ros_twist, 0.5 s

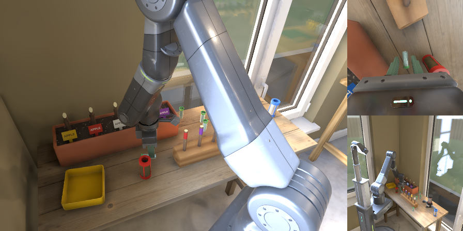R 499 -55 44, -2 -6 -100, -73 68 -2, 34. Base. Camera 64 338 684, 51 -59 -63, -73 -68 4

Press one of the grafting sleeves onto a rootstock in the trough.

twist: {linear: {x: 0.001, y: 0.000, z: -0.052}, angular: {x: 0.00, y: 0.01, z: 0.00}}
gripper: {position: 0.028}
cmd_vel: {linear: {x: 0.000, y: 0.000}, angular: {z: 0.000}}
